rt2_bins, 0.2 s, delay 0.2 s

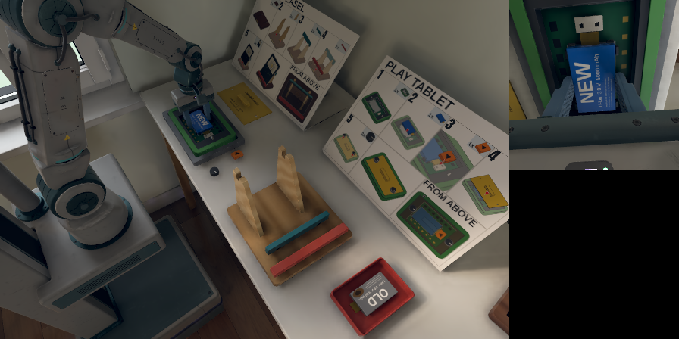R 435 113 788, 0 0 -100, -100 6 0, 51. Camera 173 -568 1473, 34 49 -80, 81 -58 -2

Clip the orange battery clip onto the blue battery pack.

0 128 128 130 128 128 128 102
